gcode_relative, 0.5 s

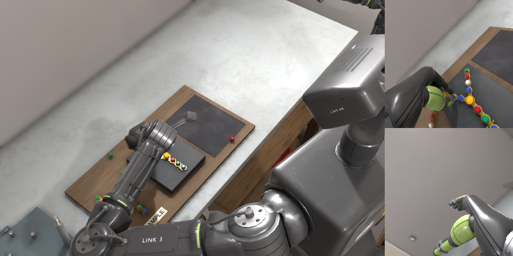R 369 -256 489, 30 95 6, 95 -30 7, 96, tips 15 -12 123, 21 106 124, 4 106 125, -13 107 122, -28 104 102. L 491 140 63, 0 -6 -100, -100 7 0, 0, tips 15 -38 124, 16 -54 126, 7 -44 74, -10 -40 66, -21 -39 60. Camera -157 536 1093, 48 -41 -78, -65 -76 0

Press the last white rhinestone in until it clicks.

T1 G91 G1 X-2.1 Y-0.8 Z0.5
T2 G91 G1 X-1.3 Y-0.4 Z-18.1 A3.0 B-0.1 C0.0 S0.4
T2 M100 (thumb) 1.0 -8.2 -2.4
T2 M100 (index) 1.3 8.3 -2.8
T2 M100 (middle) 0.0 0.0 -2.6
T2 M100 (ring) 0.0 0.0 -2.6
T2 M100 (little) 0.3 0.0 -2.6
